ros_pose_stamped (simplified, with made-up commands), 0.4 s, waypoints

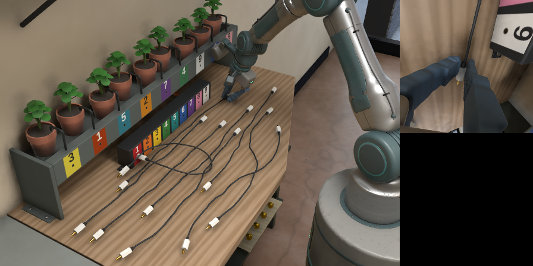R 605 -300 13, 36 -10 -93, 89 -25 38, 12. Base. Camera -8 1009 886, 39 -71 -58, -87 -49 1
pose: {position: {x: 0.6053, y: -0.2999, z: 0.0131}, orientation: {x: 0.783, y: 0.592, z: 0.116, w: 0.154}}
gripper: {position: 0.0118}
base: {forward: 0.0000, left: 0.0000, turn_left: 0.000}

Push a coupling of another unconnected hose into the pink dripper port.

pose: {position: {x: 0.6018, y: -0.3004, z: 0.0201}, orientation: {x: 0.776, y: 0.602, z: 0.120, w: 0.149}}
gripper: {position: 0.0000}
base: {forward: 0.0000, left: 0.0003, turn_left: 0.000}
